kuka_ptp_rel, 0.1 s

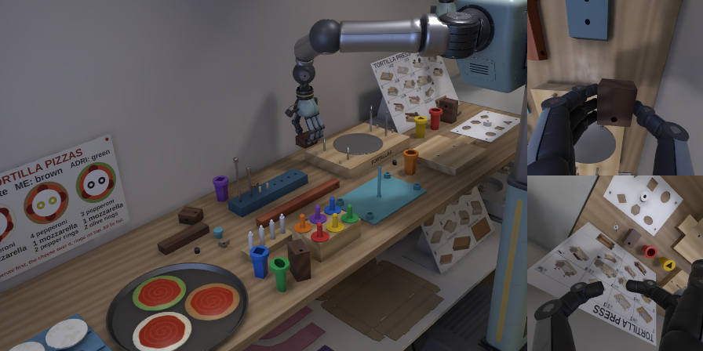R joints 137 56 -132 113 -80 22 9, 474 -353 321, 0 0 -100, -64 77 0, 28, tips 0 -24 129, 23 102 129, 0 22 131, -23 103 129. L joints 95 45 -117 85 -68 6 -51, 567 334 118, -1 0 -100, 100 -1 -1, 44, tips 0 32 144, 23 -30 147, 0 -30 147, -23 -30 147. Torso joints 868. Base. Camera -748 1620 949, 68 -56 -47, -66 -75 -8

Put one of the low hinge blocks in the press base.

R: PTP_REL {A1 0.13, A2 -0.03, A3 0.04, A4 -0.01, A5 -0.12, A6 0.13, A7 -0.02}
R: GRIP(28.7)
L: PTP_REL {A1 1.15, A2 0.14, A3 0.62, A4 3.44, A5 -0.87, A6 -0.70, A7 3.85}
L: GRIP(29.4)
SET_torso({t1 -1.2})
